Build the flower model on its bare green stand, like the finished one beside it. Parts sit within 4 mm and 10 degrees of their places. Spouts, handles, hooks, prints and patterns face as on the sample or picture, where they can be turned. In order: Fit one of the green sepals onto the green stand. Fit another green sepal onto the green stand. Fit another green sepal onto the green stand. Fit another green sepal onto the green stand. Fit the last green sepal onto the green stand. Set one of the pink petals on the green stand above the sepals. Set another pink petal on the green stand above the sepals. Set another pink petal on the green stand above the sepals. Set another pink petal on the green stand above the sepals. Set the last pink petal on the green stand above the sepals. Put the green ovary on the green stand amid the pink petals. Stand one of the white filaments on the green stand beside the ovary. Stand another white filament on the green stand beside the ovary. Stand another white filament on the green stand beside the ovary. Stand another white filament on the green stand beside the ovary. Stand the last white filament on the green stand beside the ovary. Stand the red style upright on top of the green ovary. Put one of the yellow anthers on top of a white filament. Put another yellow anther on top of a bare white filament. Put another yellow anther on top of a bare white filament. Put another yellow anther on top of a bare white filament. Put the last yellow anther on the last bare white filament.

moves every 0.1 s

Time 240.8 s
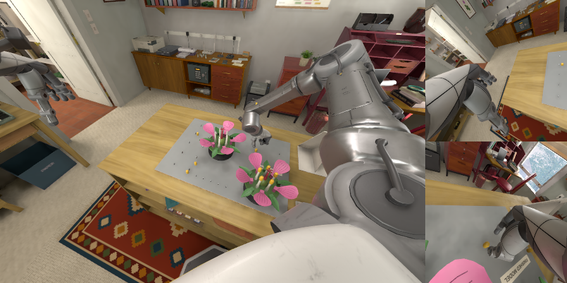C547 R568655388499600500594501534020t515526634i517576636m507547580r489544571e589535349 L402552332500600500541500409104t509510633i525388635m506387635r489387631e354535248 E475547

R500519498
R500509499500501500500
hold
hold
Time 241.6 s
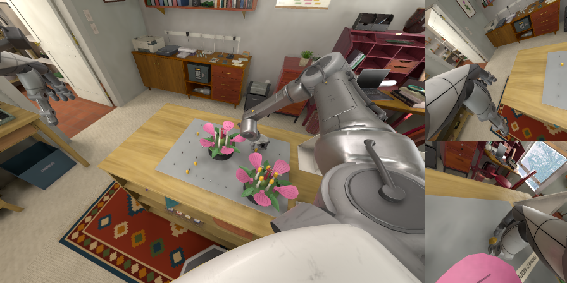C547 R568664388500600500595500533012t515530634i517571636m507547580r489544571e584543352 L402552332500600500541500409104t509510633i525388635m506387635r489387631e354535248 E475547

Rt500503500i500494500
Rt500503500i500494500
Rt501503500i501494499
Rt501504500i501494500
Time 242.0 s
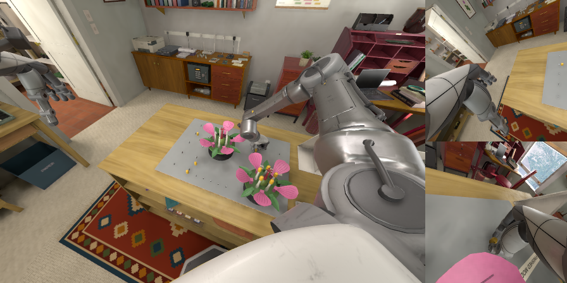C547 R568665388499600500595500533006t516533634i517564636m507547580r489544571e584543352 L402552332500600500541500409104t509510633i525388635m506387635r489387631e354535249 E475547

Rt501504500i501495500
Rt500504499i500495498
Rt501515495i502484493m500500497r500500497
Rt503527489i505475487
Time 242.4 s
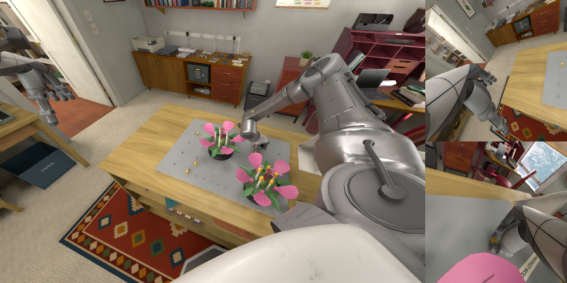C547 R568665388499600500595500533003t516535634i517561635m507547578r489544570e584543352 L402552332500600500541500409104t509510633i525388635m506387635r489387631e354535249 E475547

R500498499t503530487i505473486m500500496r500500497
R500494499t503530488i505473487m500500497r500500497
R499483499500499499500t503529488m500500497r500500497
R499471498t503529488m500500497r500500497
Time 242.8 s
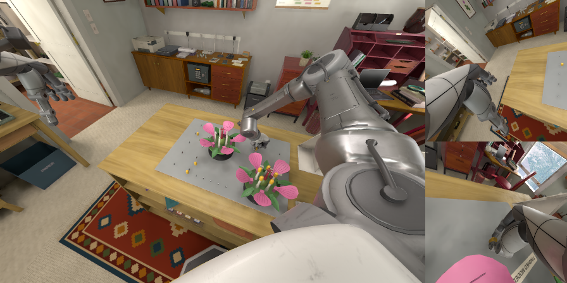C547 R568660388500600500594500533002t516536634i518561635m507547574r489544566e585541352 L402552332500600500541500409104t509510633i525388635m506387635r489387631e354535248 E475547

R496458498500498500500t503529488i505472486m500500497r500501497
R491449498500497500500t503528488m500500497r500501497
R484448497500496500500t503529488m500500497r500501497e503469493
R477451497500496500500t503529488m500500497r500501497e497471495
